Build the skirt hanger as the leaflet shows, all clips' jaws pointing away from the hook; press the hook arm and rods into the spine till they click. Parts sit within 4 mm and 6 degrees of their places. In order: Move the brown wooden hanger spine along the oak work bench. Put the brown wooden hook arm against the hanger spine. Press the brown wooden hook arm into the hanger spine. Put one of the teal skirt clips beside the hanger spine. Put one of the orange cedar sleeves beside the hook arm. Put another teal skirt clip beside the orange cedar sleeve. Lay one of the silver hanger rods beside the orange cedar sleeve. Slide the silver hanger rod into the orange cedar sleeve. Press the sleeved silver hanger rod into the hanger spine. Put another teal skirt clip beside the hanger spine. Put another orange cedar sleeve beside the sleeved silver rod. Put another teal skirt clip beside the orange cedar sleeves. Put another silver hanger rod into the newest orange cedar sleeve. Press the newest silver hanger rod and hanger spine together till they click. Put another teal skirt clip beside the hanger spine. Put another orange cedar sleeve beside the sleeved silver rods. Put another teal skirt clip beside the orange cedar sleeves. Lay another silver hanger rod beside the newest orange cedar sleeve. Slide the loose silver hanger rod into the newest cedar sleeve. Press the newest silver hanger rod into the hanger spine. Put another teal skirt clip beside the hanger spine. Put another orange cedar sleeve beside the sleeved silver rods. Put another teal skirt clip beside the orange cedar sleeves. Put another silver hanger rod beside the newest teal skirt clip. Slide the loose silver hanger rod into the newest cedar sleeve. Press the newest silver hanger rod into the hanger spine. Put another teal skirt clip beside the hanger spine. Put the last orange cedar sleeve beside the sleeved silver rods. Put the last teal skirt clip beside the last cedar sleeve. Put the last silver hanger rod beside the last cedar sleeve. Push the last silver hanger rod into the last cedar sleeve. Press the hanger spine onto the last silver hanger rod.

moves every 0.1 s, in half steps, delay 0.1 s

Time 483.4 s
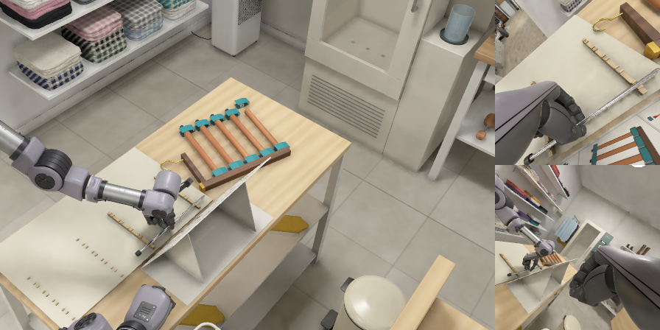C547 R462772399516587548527450582000t515541624i521551625m505549625r488541560l473539555e377773364 L455850512529593477573463442006t515464625i521444626m505444626r489460566l473463560e381777499

Lt501493497i500505498m500505497r500500499l500500499
Lt501486494i499508496m500509496r500500497l500500497
L500496500t502481492i499511496m500511495
L491468508t502482493r500500497
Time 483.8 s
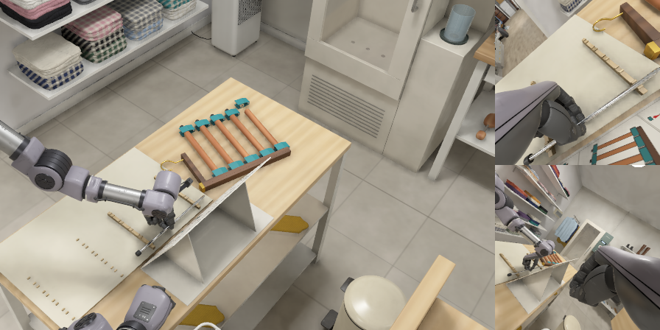C547 R462772399516587548527450582000t515541624i521551625m505549625r488541560l473539555e377773364 L455850511529593477573463442003t515463624i521445625m505445625r489460565l473463558e381777499

L482442518500502500500r500500497l500500498
L476442541504512501500m500509496l500500498
L475456564506524500500m500508496r500500497l500500498
L478476577508532500500r500500497l500500498
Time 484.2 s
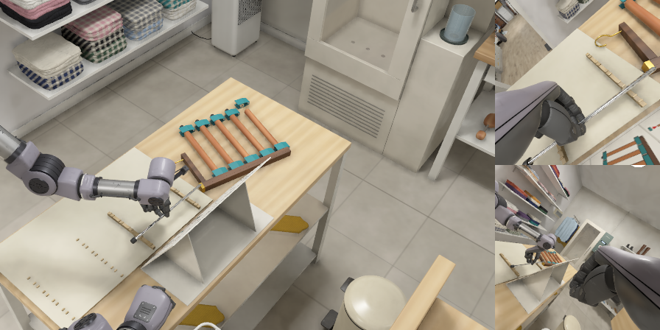C547 R462772399516587548527450582000t515541624i521551625m505549625r488541560l473539555e377773364 L451839518528593476569463437003t515463624i521445625m505445625r489460561l473463555e375783500

L479492581510536501500
L482500578508536500500r500499497l500499498
L482500578508536500500
L482500578509534498500
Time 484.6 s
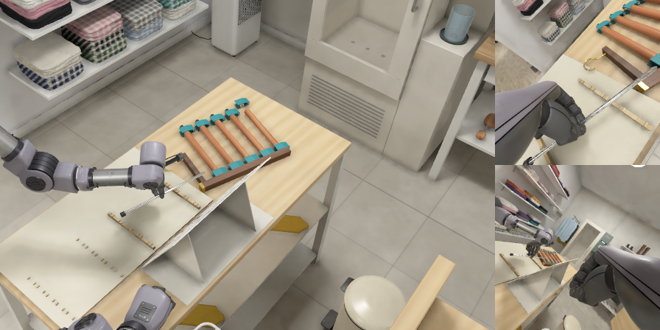C547 R462772399516587548527450582000t515541624i521551625m505549625r488541560l473539555e377773364 L446838535521594475549468419003t515463624i521445625m505445625r488460558l473462553e369789508

L482500578509536498500r500499499l500499498
L480500577511536499500
L482498576509536498500
L482500578508536500500r500498499l500499499
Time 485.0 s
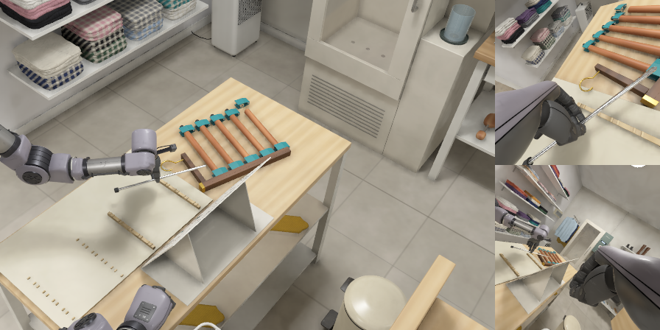C547 R462772399516587548527450582000t515541624i521551625m505549625r488541560l473539555e377773364 L441838552515596477525474407003t515463624i521445625m505445625r488458556l473461551e362793518

L482500578509536498500
L482498578509536498500
L481498572509532498500
L490500543506520500500
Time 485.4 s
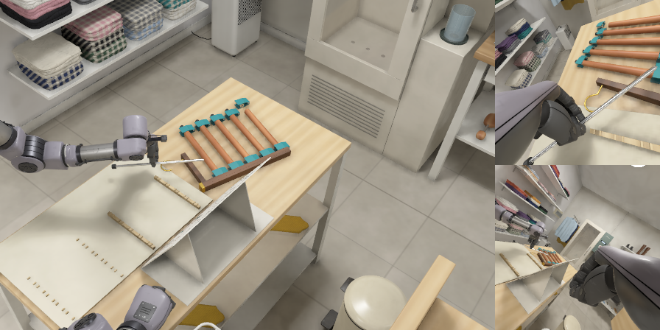C547 R462772399516587548527450582000t515541624i521551625m505549625r488541560l473539555e377773364 L437837569510597479498480402003t515463624i521445625m505445625r488457555l472460551e354796531

L496500513
hold
hold
B501501500
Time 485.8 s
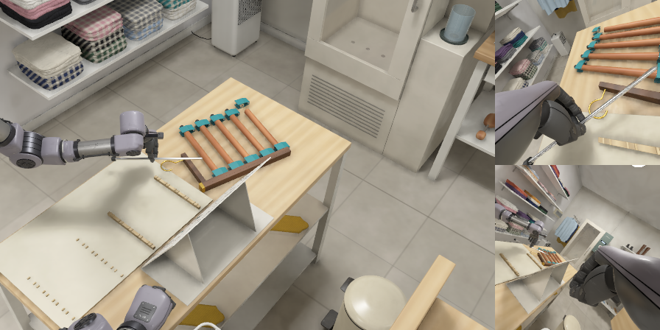C547 R462772399516587548527450582000t515541624i521551625m505549625r488541560l473539555e377773364 L436837573508598481492481402003t515463624i521445625m505445625r488457555l472460551e351796535

B504504500
B509510500
B515518500
B521526500
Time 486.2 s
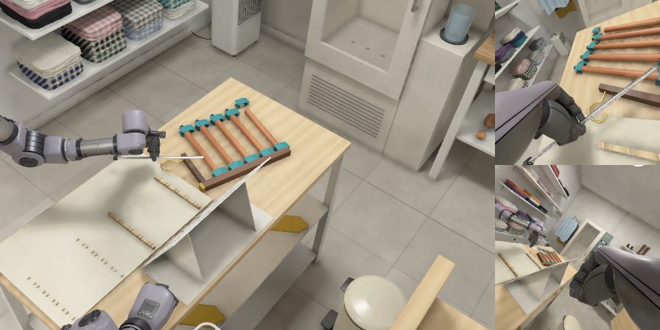C547 R465772401516587547528450582000t515541624i521551625m505549625r488541560l473539555e379773366 L438838575508598481492481402003t515463624i521445625m505445625r488457555l472460551e352796537

B526532500
B531537500
B536542500
B539546500
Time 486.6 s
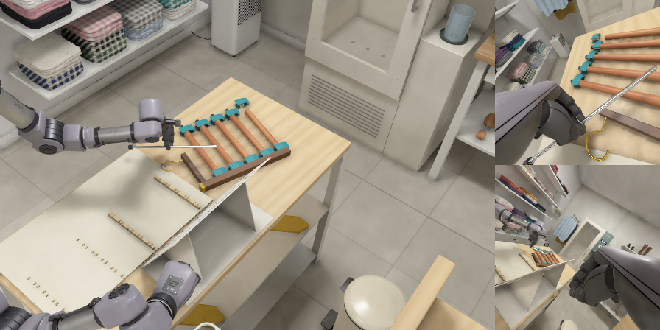C547 R477772417516587547528450582000t515541624i521551625m505549625r488541560l473539555e390773380 L450838591508598481492481402003t515463624i521445625m505445625r488457555l472460551e363796551

B541549500
B541550500
B543552500
B543551500
